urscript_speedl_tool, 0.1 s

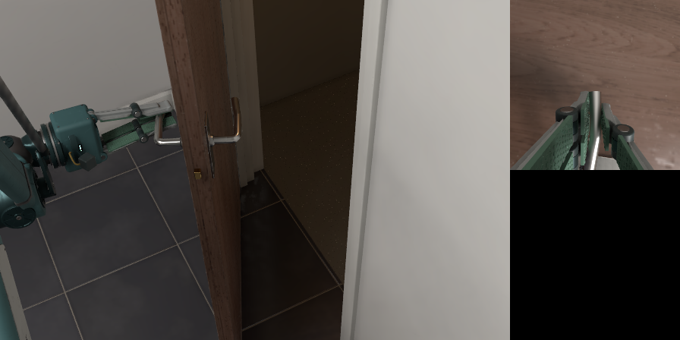R -243 1015 1047, 92 5 39, 0 -99 13, 16. Camera 2034, -4 75 66, 100 5 0

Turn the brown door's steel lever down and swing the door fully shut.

speedl(in_tool([-0.001, -0.053, 0.003, 0.18, -0.01, -0.59]), a=5)
rq_move(255)
